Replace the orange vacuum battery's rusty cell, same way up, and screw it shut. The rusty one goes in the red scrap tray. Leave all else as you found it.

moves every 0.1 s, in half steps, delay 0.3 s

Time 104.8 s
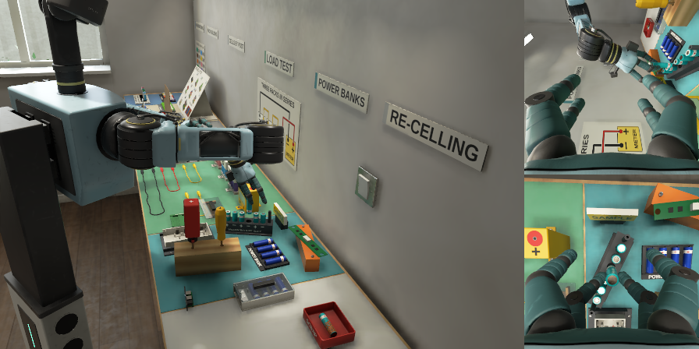C525 R498659549536592512536498407087t519448631i519552631m481515634r481486633e503584473 L454623584567500426500600500078t519547631i519453631m481453631r481547631e351596597

hold
hold
hold
hold
R497502497
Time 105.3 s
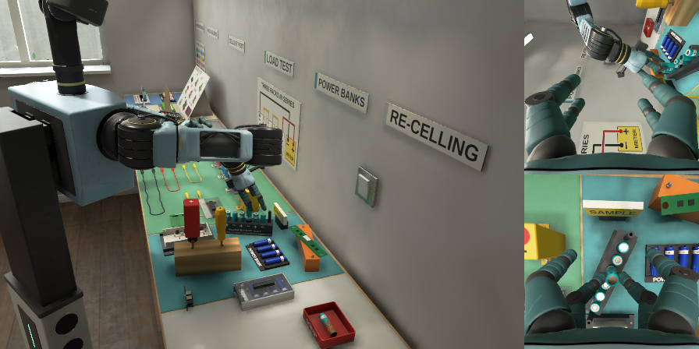C525 R497665549536592512536498407087t519448631i519552631m481515634r481486633e503586475 L454622584567500426500600500078t519547631i519453631m481453631r481547631e350596597

R497506497499502499500
R497508497
R499510499
R500512497
R500512497
R499512499
R499512499
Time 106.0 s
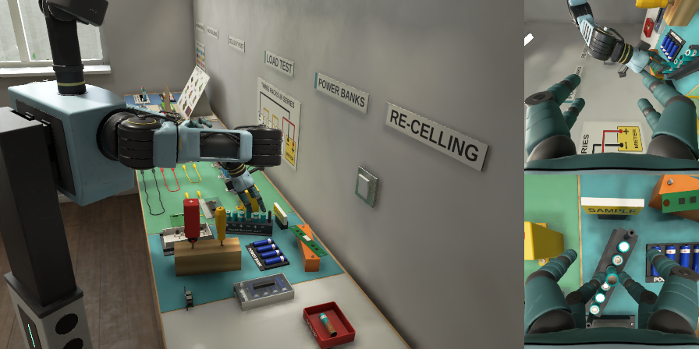C525 R497667549537592511535497406087t519448631i519552631m481515634r481486633e502587476 L454622584567500426500600500078t519547631i519453631m481453631r481547631e350596597

R499512499
R499512499
R499510499
R499510499
R499512499
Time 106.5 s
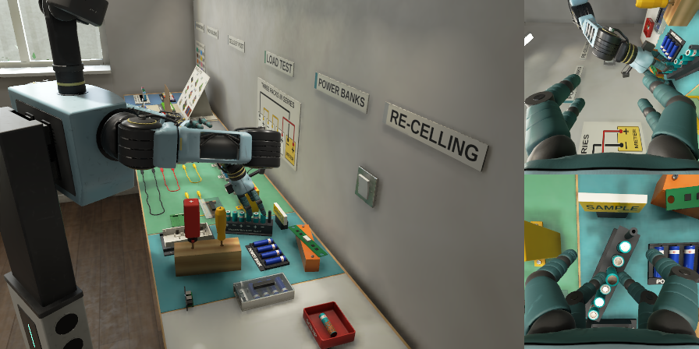C525 R497670549537592511535497406087t519448631i519552631m481515634r481486633e502589476 L454622584567500426500600500078t519547631i519453631m481453631r481547631e350596597

R499512499
R499512496
R499512496
R500512497
R499510499
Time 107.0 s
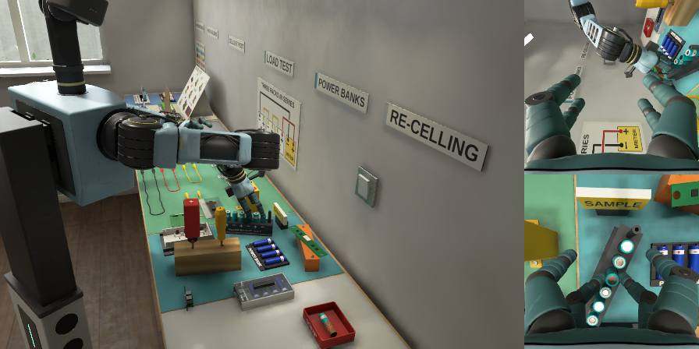C525 R497673549537592511535497406087t519448631i519552631m481515634r481486633e501590477 L454622584567500426500600500078t519547631i519453631m481453631r481547631e350596597

R499506499
R499498499
hold
hold
hold
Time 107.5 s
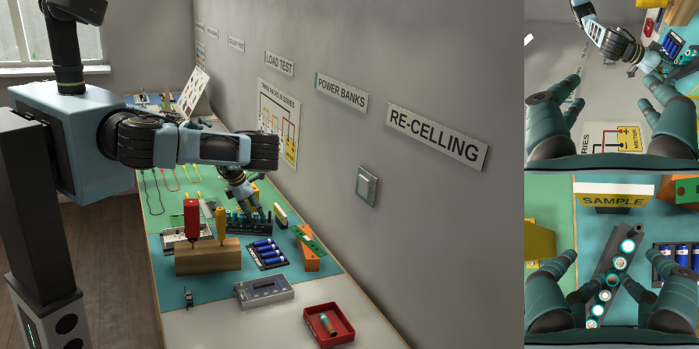C525 R497674549537592511535497406087t519448631i519552631m481515634r481486633e501591477 L454622584567500426500600500078t519547631i519453631m481453631r481547631e350596597

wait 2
Rm500490497r500510497
Rm500496499r500504499
Rt500499500i500501500m500501500r500499500
R499498499t500497500i500503500m500503500r500497500
R499490499t500494500i500506500m500505499r500495499
R499480499t500486500i500513500m500523497r500476497
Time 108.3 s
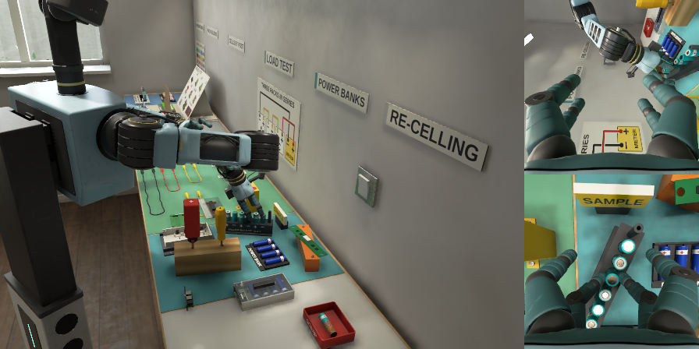C525 R497674549537592511535497406087t519448631i519552631m481516634r481485634e501591477 L454622584567500426500600500078t519547631i519453631m481453631r481547631e350596597

R500460497t500491500i500510500m500531497r500469497
R500448497t500499500i500504500m500531498r500468498
R497458497t500507500i500496500r500480499
R499478499t500509500i500492500m500510499
Rt500508499i500491499m500503499
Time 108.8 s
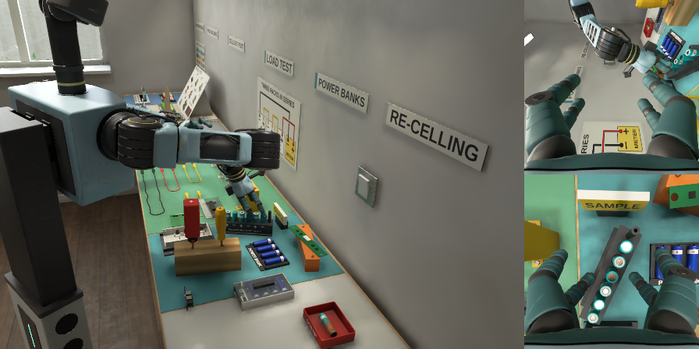C525 R497670549537592511535497406111t519436631i519563632m481538632r481462632e502590476 L454622584567500426500600500078t519547631i519453631m481453631r481547631e350596597

Rt500505500
hold
Ri500498500
hold
hold
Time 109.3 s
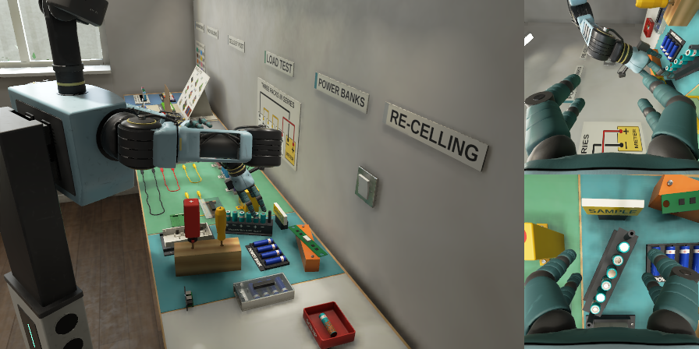C525 R497666549537592511535497406089t519448631i519553631m481552631r481448631e502587476 L454622584567500426500600500078t519547631i519453631m481453631r481547631e350596597

R500498497
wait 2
R516478485504514504500t500511500i500488500m500487500r500511500
R534456469508530511500
R560446450514550520500t500511500i500489500m500488500r500511500
R577454436517566526500t500511500i500489500m500488500r500511500
R589470428518576527500t500511500i500488500m500488500r500511500
R590486426515580527500t500512500i500488500m500488500r500511500
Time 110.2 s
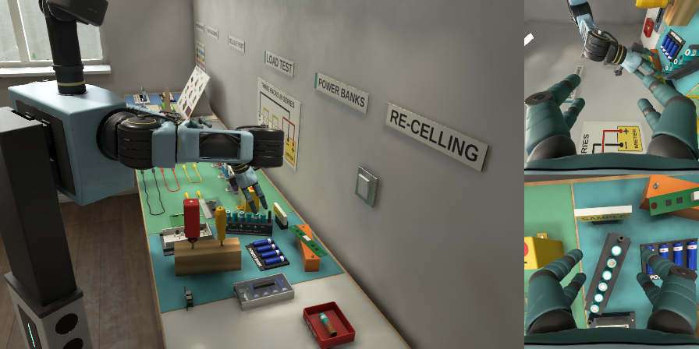C525 R501661546534593510525501403070t519457631i519543631m481542631r481456632e503586472 L454623584567500426500600500078t519547631i519453631m481453631r481547631e350596597

R590496426511582526500t500512500i500488500m500488500r500512500
R590498426508582526500t500512500i500488500m500488500r500512500
R590498426507582524500t500506500i500489500m500495500r500512500
R589502428504582524500t500506500i500494500m500495500r500506500e499494473
R586508431501580521500t500502499i500498499r500503499
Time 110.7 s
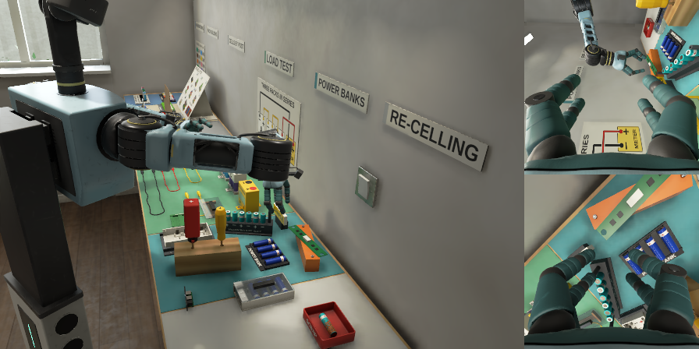C525 R520657530519598506465512407038t519474631i519528631m481526631r481471632e506585453 L454622584567500426500600500078t519547631i519453631m481453631r481547631e350596597

R579518438498574518500t500509497i500490496m500488496r500511496
R559530451497554514500t500501500i500498500m500499500r500502500
R536536468497534508500t500506498i500490497m500491497r500510497
R516528485497518503500t500497501i500503501m500503501r500497501
Ri500503501
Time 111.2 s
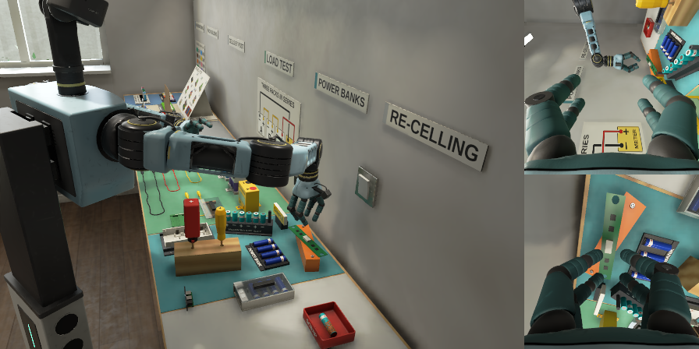C525 R540659515503600501416503445017t519484630i519517630m481517630r481483630e506584447 L454622584567500426500600500078t519547631i519453631m481453631r481547631e350597597

Rm500504502
hold
hold
hold
hold
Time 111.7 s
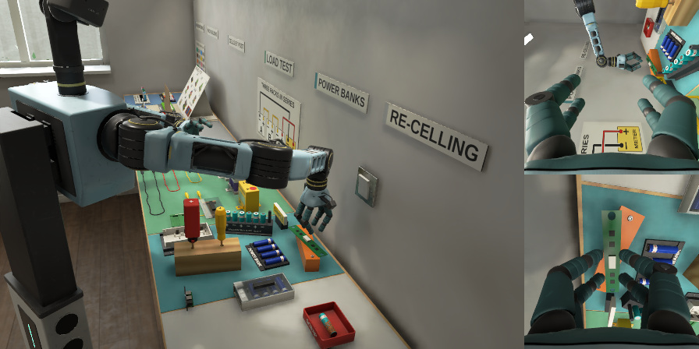C525 R543663512500600500411500455019t519482631i519517631m481518631r481482631e506586448 L454622584567500426500600500078t519547631i519453631m481453631r481547631e350597597

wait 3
R491518506
R490540510503498500500
R490556510
R493558504
R497546500
R499530499
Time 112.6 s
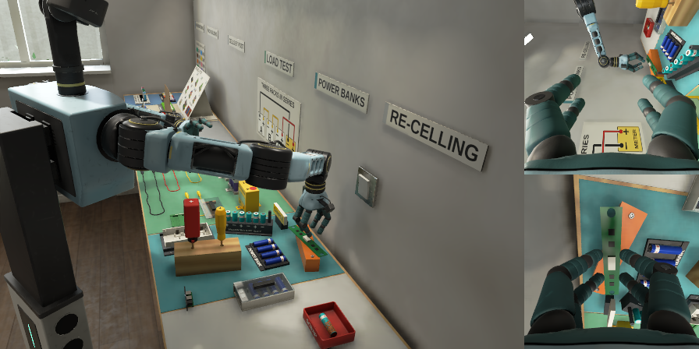C525 R542668513500600500411500454020t519481631i519518631m481518631r481482631e505588449 L454622584567500426500600500078t519547631i519453631m481453631r481547631e350597597

R497514497
hold
R497500500
hold
hold
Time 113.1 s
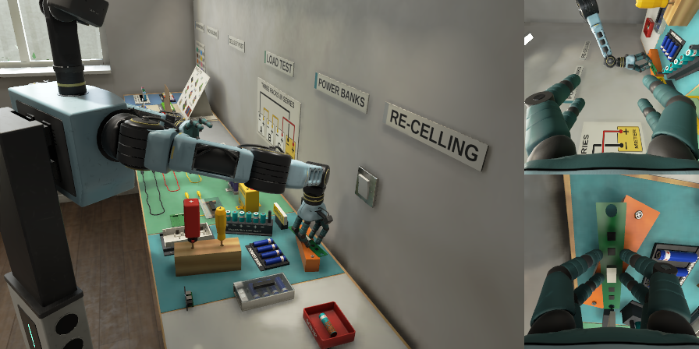C525 R542676513500600501411500454020t519481631i519518631m481518631r481482631e505591452 L454622584567500426500600500078t519547631i519453631m481453631r481547631e350597597

Rt500504500i500496500m500495500r500504500
hold
Rt500504500i500496500m500494499
Rt500504500i500495500m500494499r500501500
Rt500499500i500496500m500495500r500499500
Rt500502499i500497499m500496499r500503499
Rt500505498i500492497m500492497r500509497
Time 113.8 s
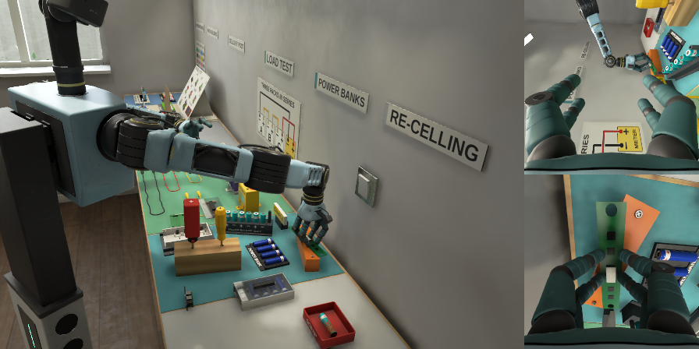C525 R542676513500600501411500454014t519485631i519515631m481515631r481484631e505591452 L454622584567500426500600500078t519547631i519453631m481453631r481547631e350597597

Rt500509497i500488495m500488494r500514495
Rm500487494
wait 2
R499494499
R499486499
R499476499
R497468497
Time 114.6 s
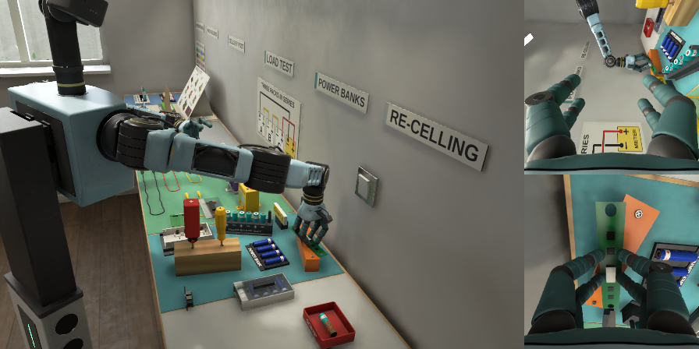C525 R542676513500600501411500454014t519484631i519514631m481514631r481484631e505591452 L454622584567500426500600500078t519547631i519453631m481453631r481547631e350597597

R496450499
R490434501500498500500
R466426516500480500500
R433432532499458501500
R400452549499436501500
